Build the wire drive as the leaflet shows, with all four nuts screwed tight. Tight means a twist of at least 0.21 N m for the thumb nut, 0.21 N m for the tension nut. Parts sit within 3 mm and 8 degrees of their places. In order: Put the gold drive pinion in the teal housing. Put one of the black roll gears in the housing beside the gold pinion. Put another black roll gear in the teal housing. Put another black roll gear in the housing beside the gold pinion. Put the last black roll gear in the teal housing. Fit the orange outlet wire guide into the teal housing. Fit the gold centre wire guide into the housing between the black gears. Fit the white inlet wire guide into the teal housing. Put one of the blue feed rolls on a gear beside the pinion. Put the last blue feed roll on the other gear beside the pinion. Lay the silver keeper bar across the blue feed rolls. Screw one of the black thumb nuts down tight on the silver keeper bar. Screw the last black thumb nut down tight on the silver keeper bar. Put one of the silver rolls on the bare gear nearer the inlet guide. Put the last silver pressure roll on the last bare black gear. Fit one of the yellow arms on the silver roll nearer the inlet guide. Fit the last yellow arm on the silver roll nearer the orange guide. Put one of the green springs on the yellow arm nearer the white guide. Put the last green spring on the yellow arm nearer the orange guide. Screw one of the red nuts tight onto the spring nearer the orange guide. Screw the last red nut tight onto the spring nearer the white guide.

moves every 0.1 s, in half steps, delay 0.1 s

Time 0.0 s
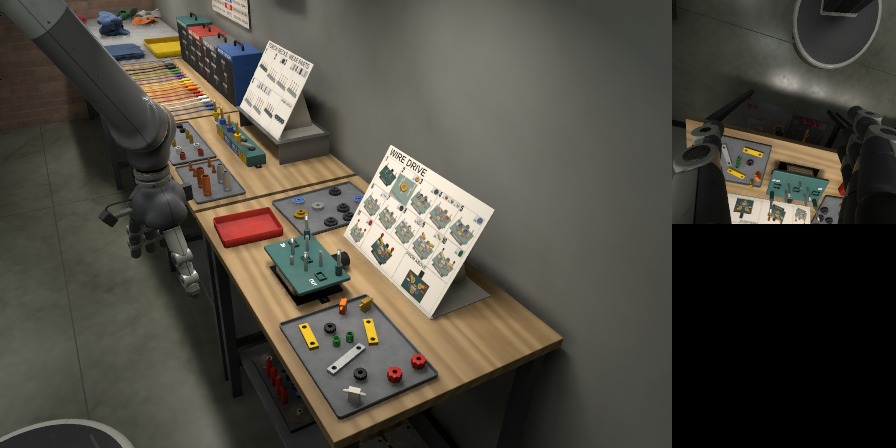C531 R422647465500600500435500576152t500408676i530590678m500590678r470590678e359502465

hold
B504500503
B516500511
B530501522
R506502508 B543501532
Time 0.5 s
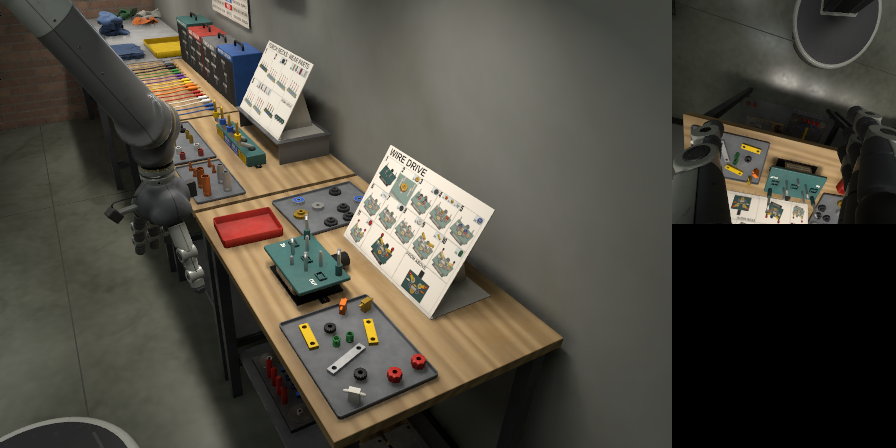C531 R427647473500600501433500574152t500408676i530590678m500590678r470590678e364502471

B552502537
B557502541
R499500502 B557502541
B553502538
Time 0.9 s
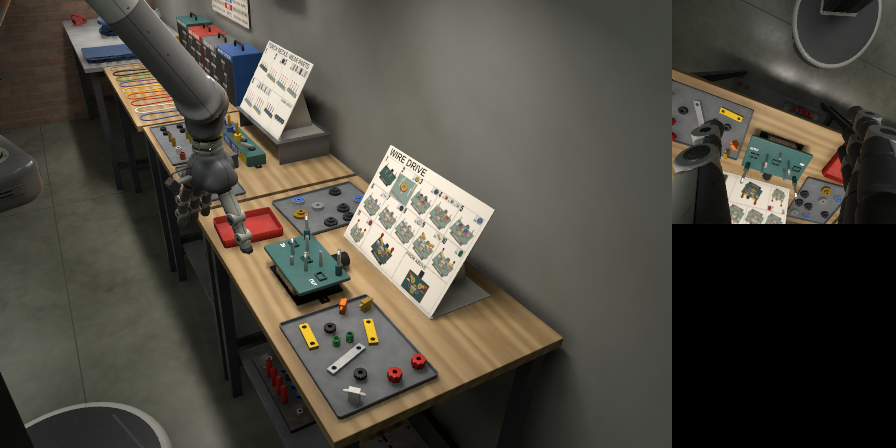C531 R443647506500600500424500565152t500408676i530590678m500590678r470590678e381502496

B544502533
B532501523
B518500511
R498498492 B508500499
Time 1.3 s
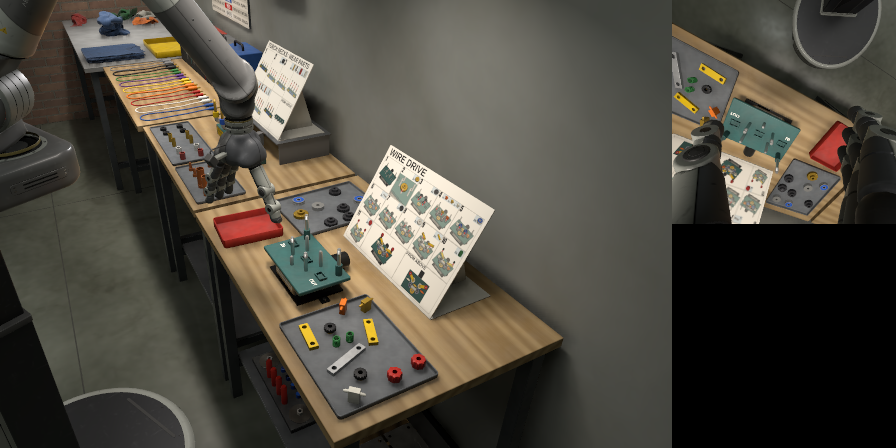C531 R451648528500600500420500560152t500408676i530590678m500590678r470590678e389502513

B510500486
B520500471
R504502505 B531499456
B540498443
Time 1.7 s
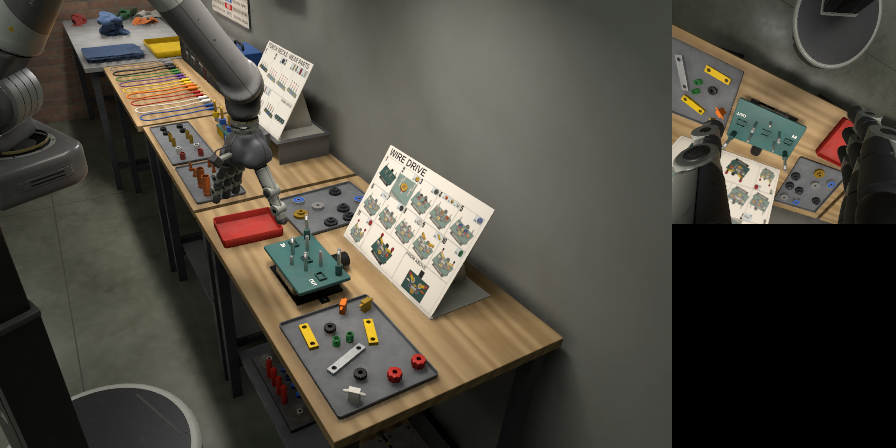C531 R457647523500600500425500566152t500408676i530590678m500590678r470590678e395502514

R502500496 B545498435
R500500496 B548497432
B549497430
B547497435
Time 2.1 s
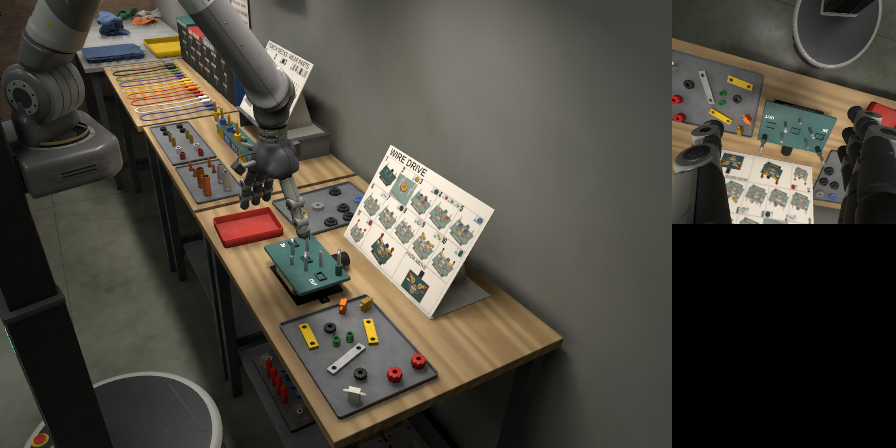C531 R473647510500600500440500580152t500408676i530590678m500590678r470590678e410502514

B541498442
B534498452
B525499465
B514499481
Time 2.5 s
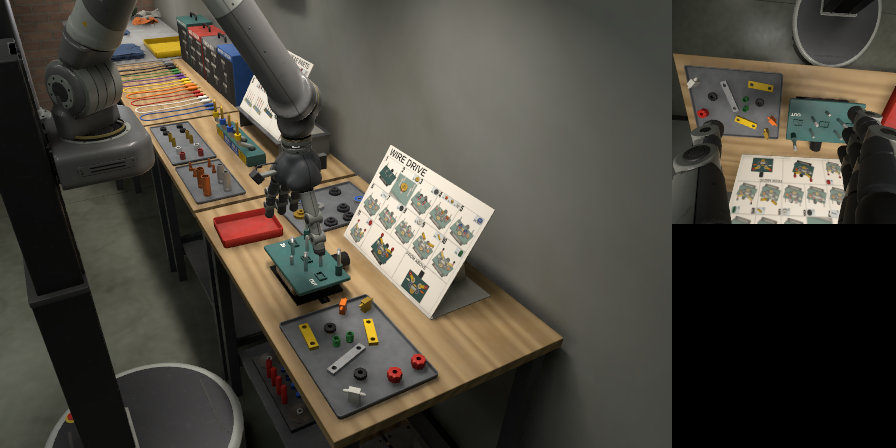C531 R484647499500600500453500588152t500408676i530590678m500590678r470590678e422502513

R500498502
R498498502
hold
hold
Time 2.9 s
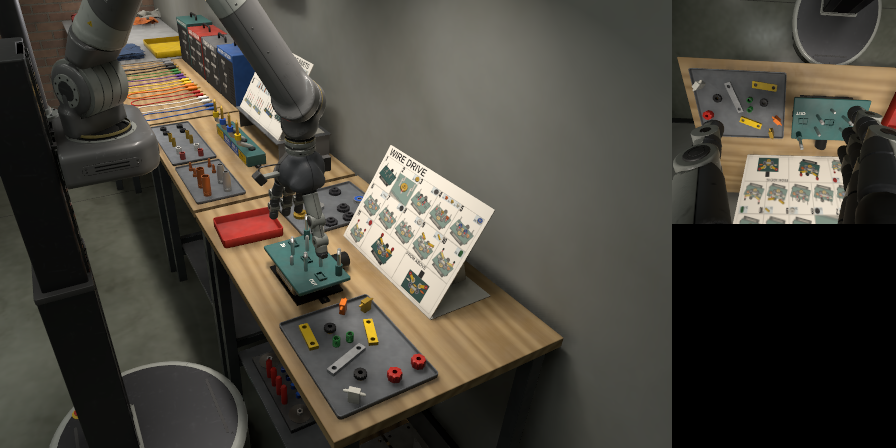C531 R484647499500600500453500589152t500408676i530590678m500590678r470590678e423502513

hold
hold
hold
hold
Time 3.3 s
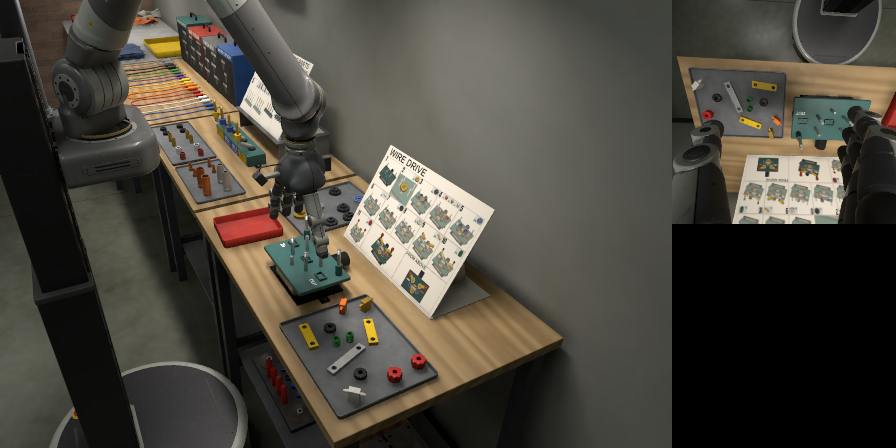C531 R484647499500600500453500588152t500408676i530590678m500590678r470590678e423502513

hold
R500504500 B500500500
R500514500e500514500
R500530500e498530500
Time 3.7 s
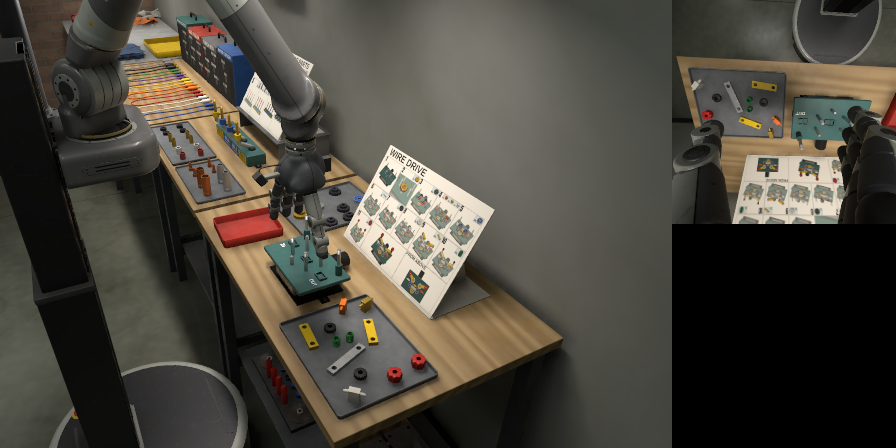C531 R484649499500600500453500588152t500408676i530590678m500590678r470590678e423504513

R500542500e500542500
R500550500e506546498
R500550500e506544498
R500542500e500540500
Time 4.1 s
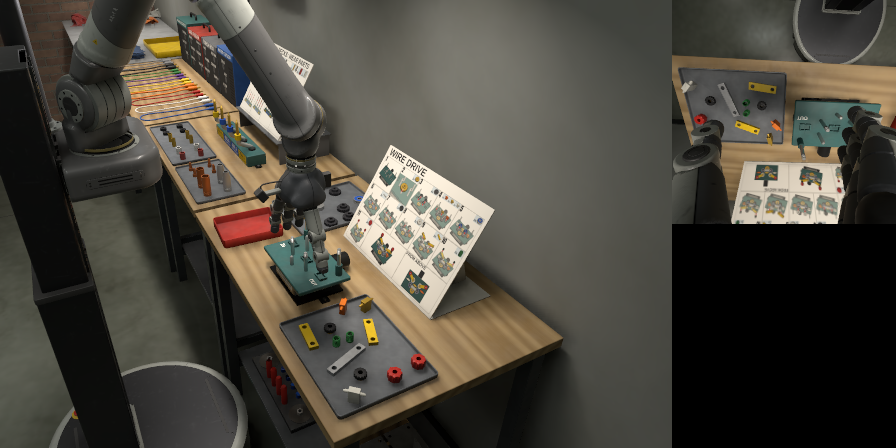C531 R484659499500600500453500588152t500408676i530590678m500590678r470590678e424513513

R500538500e498540500
R498538500e498540500
R500538500e498538500
R500530500e494534504
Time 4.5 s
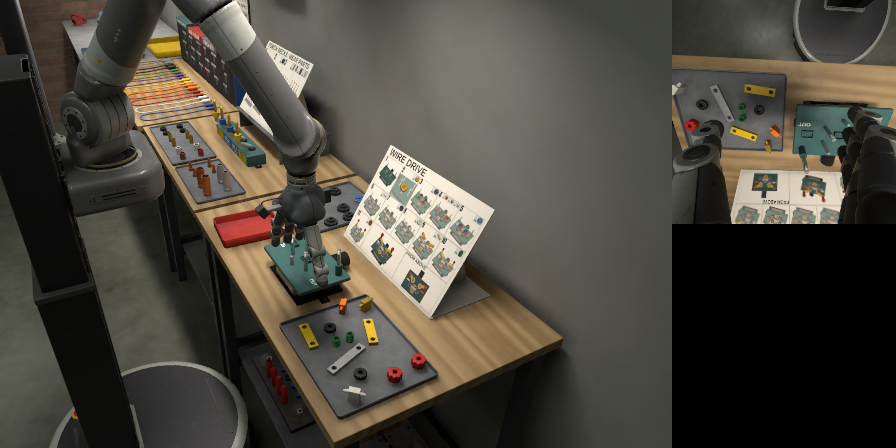C531 R484668499500600500453500589152t500408676i530590678m500590678r470590678e423522512

R500514500e492522503
hold
hold
hold
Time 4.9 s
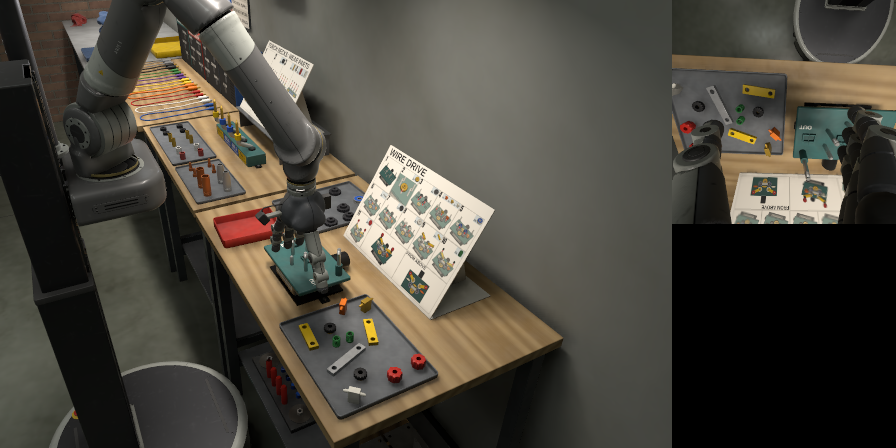C531 R484670499500600500453500589152t500408676i530590678m500590678r470590678e422525513

hold
hold
Ri500504498r500504498
Ri500515493r500515493
Ri500524487r500524487
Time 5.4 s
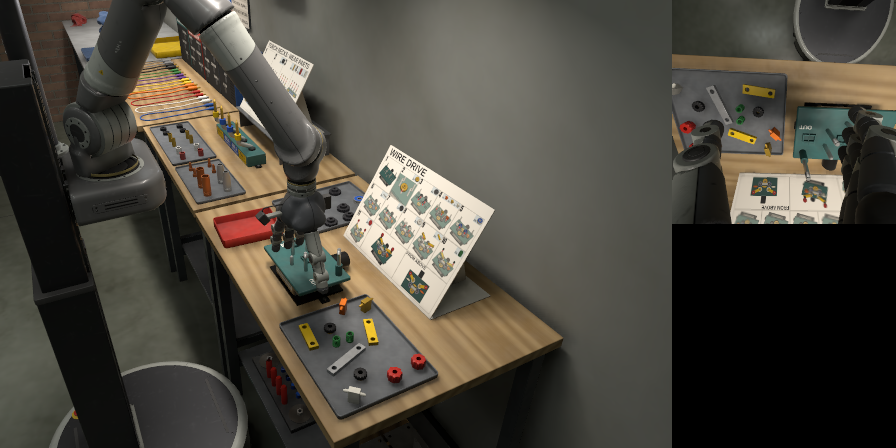C531 R484670499500600500453500588152t500408676i530592677m500590678r470592677e422525513

Ri500527483r500527483
Ri500521485r500521485
hold
hold
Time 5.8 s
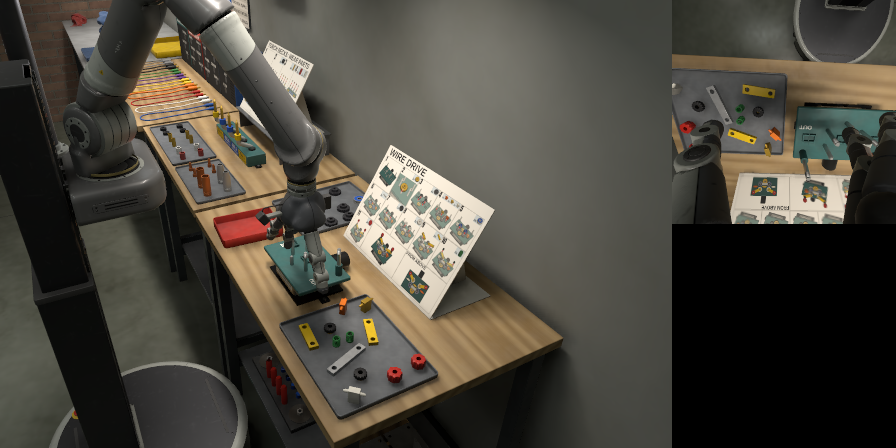C531 R484670499500600500453500588152t500407676i530623658m500590678r470623658e422525513

hold
R498490526500514500500t500503500m500498500
R496480554500532500500t500511500m500489500
R492484588500552500500t500512500m500488500
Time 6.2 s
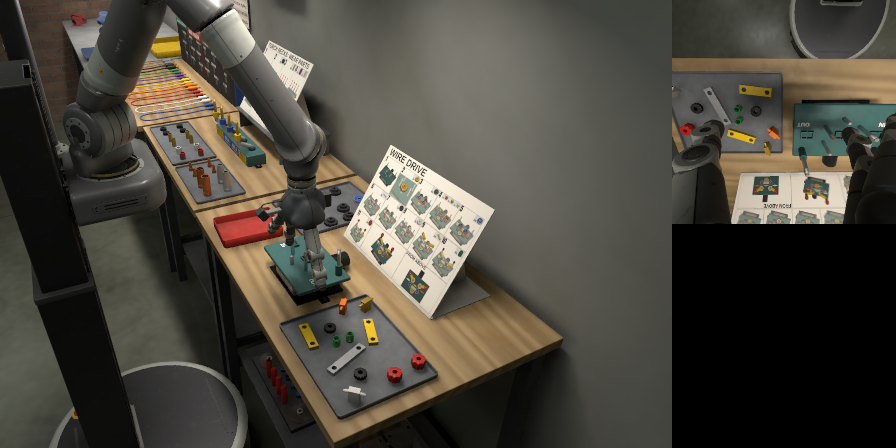C531 R484668505500600500464500593151t500411676i530624657m500586679r470624657e421523517

R491496614500566500500t500510499m500489499
R492504624500572500500t500508499m500490499
R492504624500572500500t500507500m500489500
R490504622502572500500t500507500m500488500
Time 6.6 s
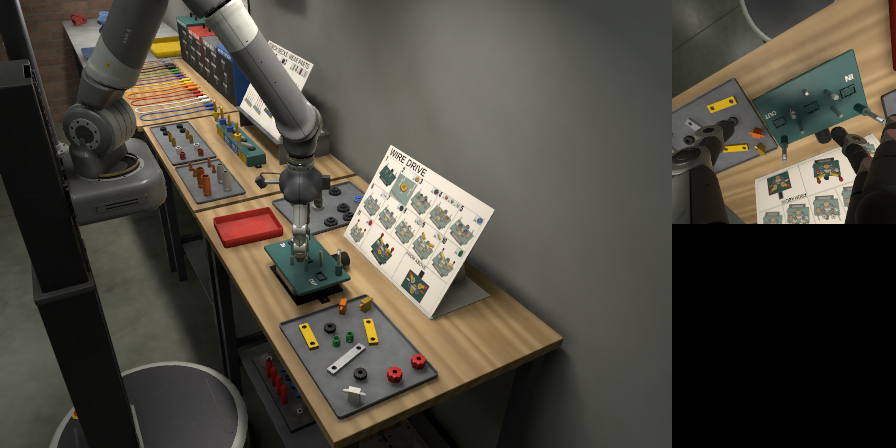C531 R483667527501600500510500600127t500422676i530624657m500572678r470624657e421521528

R490506622502572500500t500507500m500488500
R490512620502570500500t500507500m500488500
R490522620502570500500t500508500m500488500
R490530620502572500500t500508499m500488500
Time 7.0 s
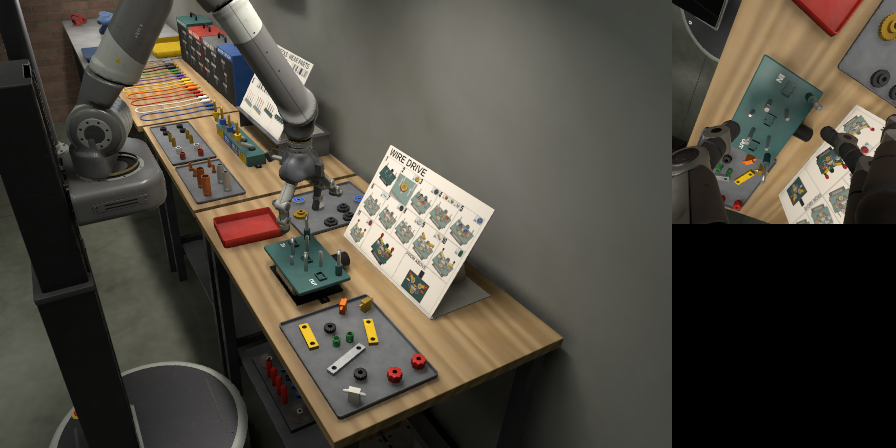C531 R480670557501600500566499575102t500431676i530624657m500556678r470624657e421522548

R492532622500572500500t500509500m500488497
R492534624500572500500t500509500m500488491
R490534626502572498500t500510500m500487485
R490534624502572498500t500510500m500488486
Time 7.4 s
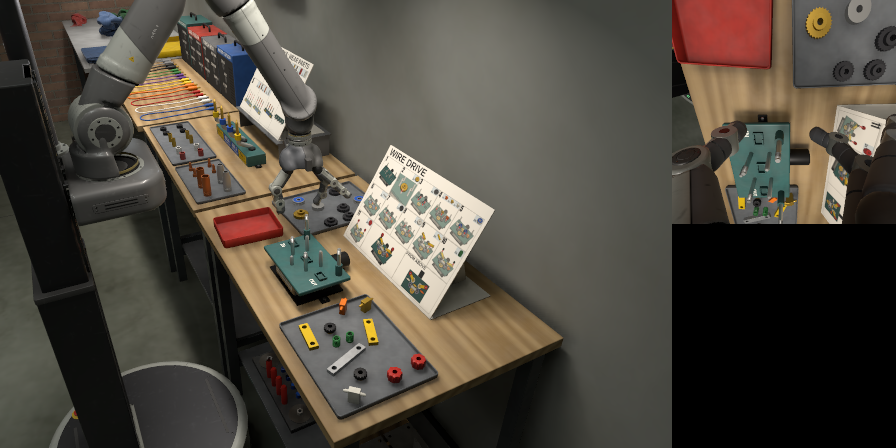C531 R478678585501600500596500528075t500441676i530624657m500539669r470624657e423528568

R490534622500572498500t500510500m500489491
R490534622500570498500t500510495m500490496
R490534620502568498500t500512490
R494532594502556498500t500512485
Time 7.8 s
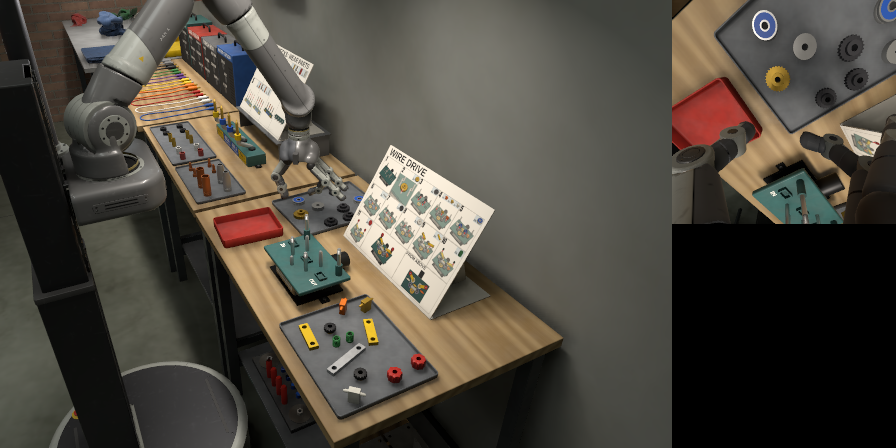C531 R476686612501600499597499474049t500454672i530624657m500527660r470624657e419539589

R496532562500538498500t500513486
R498522532500520498500t500510491
R499510512t500508496
Rt500506499
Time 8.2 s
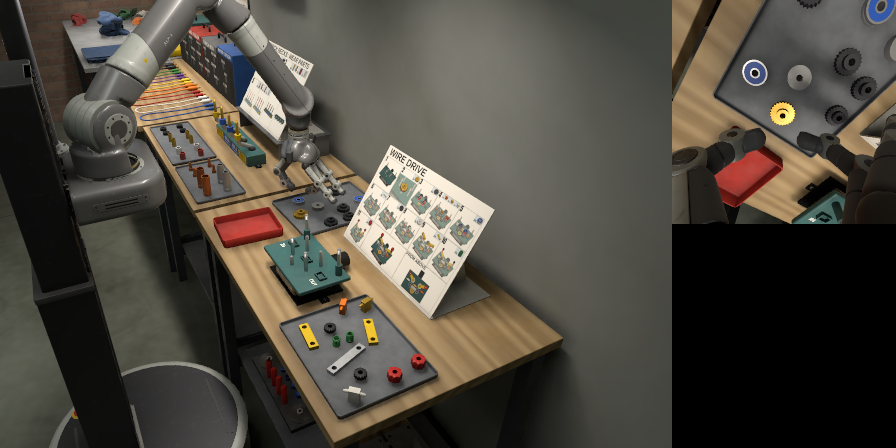C531 R476690621501600498590498456034t500468658i530624657m500526660r470624657e417545598

Rt500498503m500499500
Rt500503500
R498516498502500500500t500503500
R498538496
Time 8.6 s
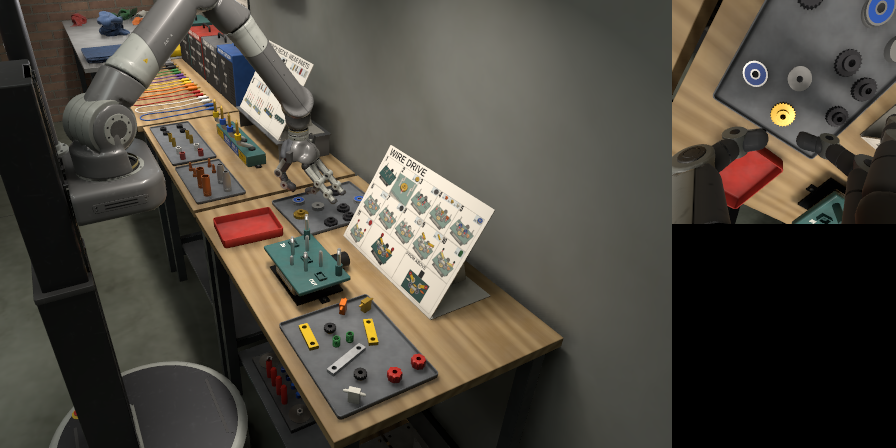C531 R475692620502600499590498457031t500471658i530624657m500525660r470624657e418545597

R498554496
R500558498
R498554498
R498546498
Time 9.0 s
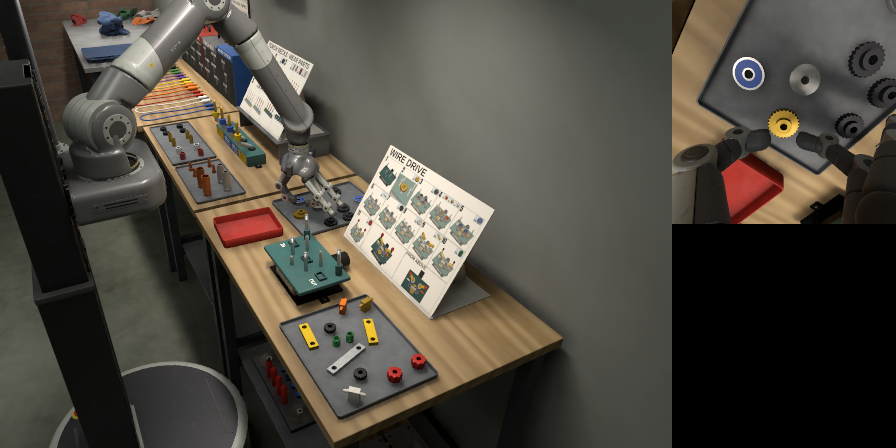C531 R475704620501600499590499457029t500473658i530624657m500525660r470624657e423553600

R500528500
R500510500
hold
hold
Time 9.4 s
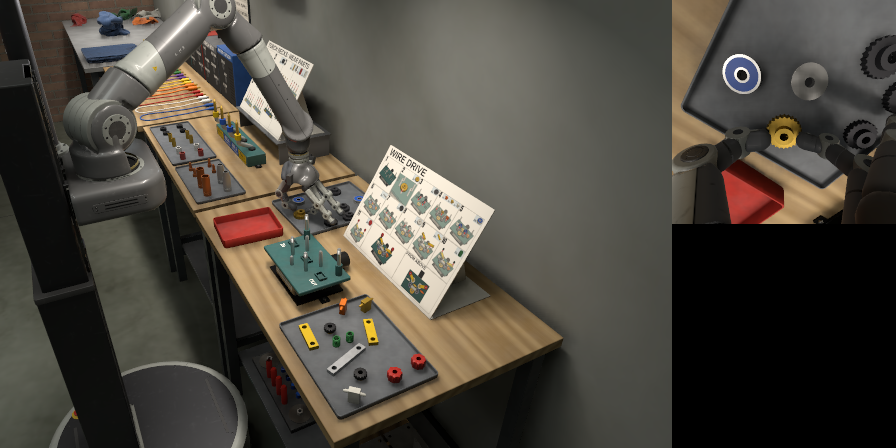C531 R475708620501600500590499457029t500473658i530624657m500525660r470624657e425555601

Rm500498500
Rt500509500m500490500
Rt500511500m500488500
Rt500508500m500497500
Rt500500498i500499501m500498498r500499501
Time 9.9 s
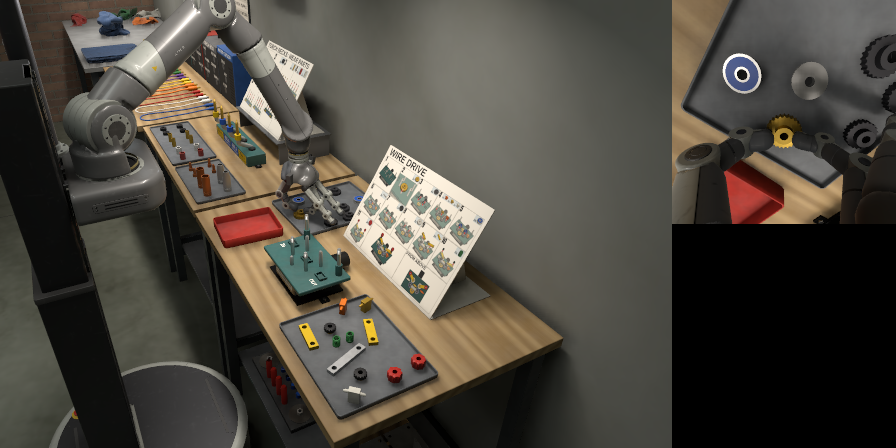C531 R475707620501600500590499457016t500478659i530624657m500518661r470624657e425555601

Ri500497502m500497496r500497502
Rt500502497i500496503m500494497r500496503
R500498500i500496503m500494498r500496503
R500496500t500504499i500493506r500493506
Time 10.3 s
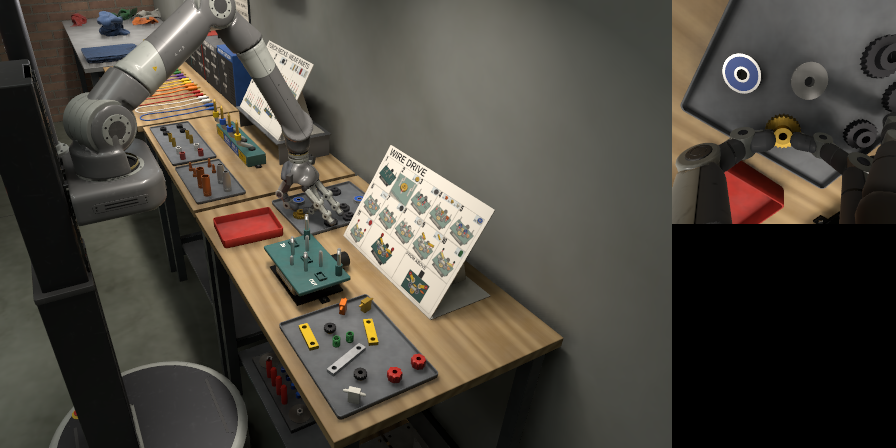C531 R475708620501600500590499457016t500478657i530621660m500518659r470621660e425555601

R500492500t500504498i500493505m500493497r500493505
R500490500t500505498i500492506m500492497r500492506
R500474496500502500500t500506497m500491496
R501452490500506500500i500494504m500490496r500494504e476468492
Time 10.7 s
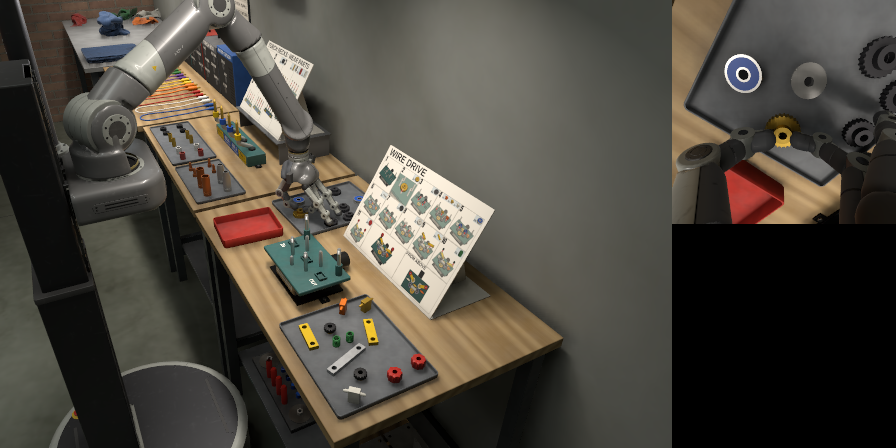C531 R475706620501600500590499456016t500478658i530613666m500517660r470613666e424553600

R500424472500518500500t500507497i500494504m500489495r500494504
R497404450500532500500
R500396436500544500500t500509496i500495503m500488493r500495503
R501400426500550502500
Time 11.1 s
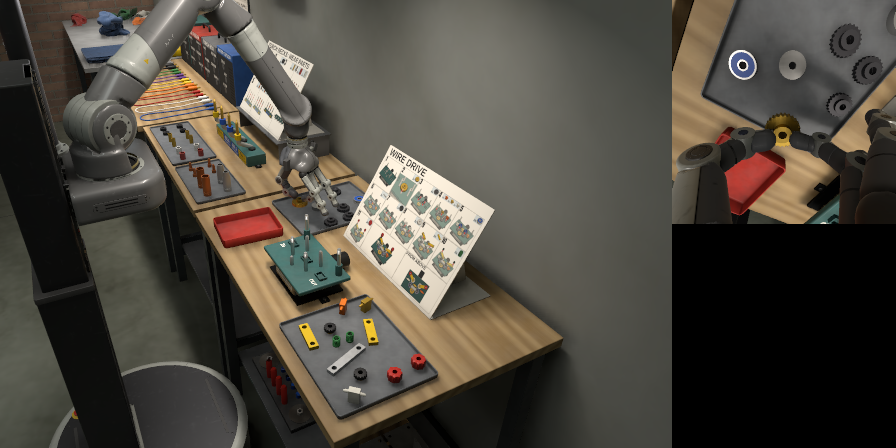C531 R475688612502600500581498441015t500478658i530607670m500516661r470607670e415539593

R500416412500560502500t500510495i500496502m500486492r500496502
R499436396498570502500i500495502m500485492r500496502
R498460384498578502500t500511494i500495503m500484491r500495502
R500482376498584502500i500495503r500494503
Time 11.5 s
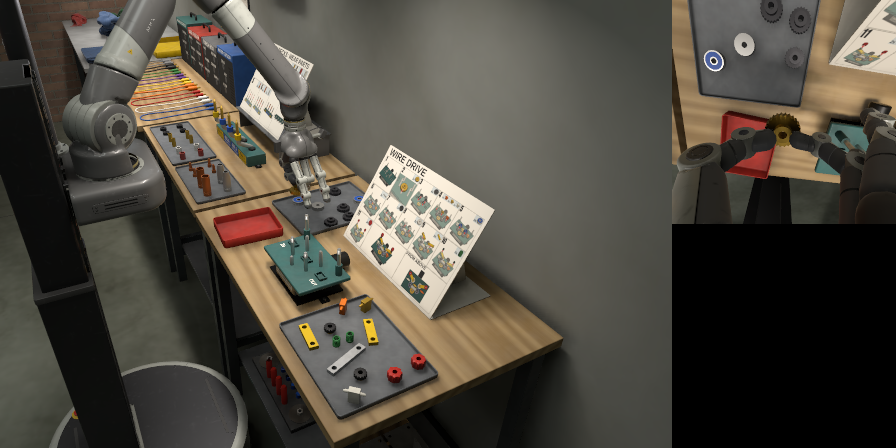C531 R475672591501600500544499410015t500479659i530601673m500517661r470602673e408528584

R500496374498586502500
R500500372498586502500i500497501r500496502
R498506374498584500500
R498514374498584500500i500498501r500498501
